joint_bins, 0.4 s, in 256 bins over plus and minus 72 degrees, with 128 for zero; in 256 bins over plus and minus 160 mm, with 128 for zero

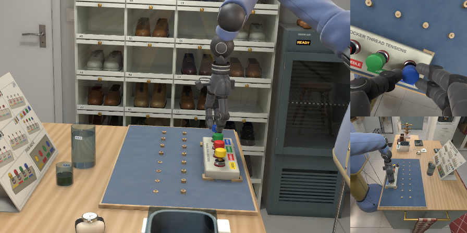R joints 131 46 -127 138 -67 15 -115, 530 -249 103, -1 0 -100, 33 -94 0, 21, tips 0 -22 176, 15 22 177, -15 22 178. Torso joints 637. Camera 563 1376 610, 6 -96 -29, -100 -8 4

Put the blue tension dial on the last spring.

127 128 128 128 128 127 128 11 128 128 128 128 128 128 128 128 128 128
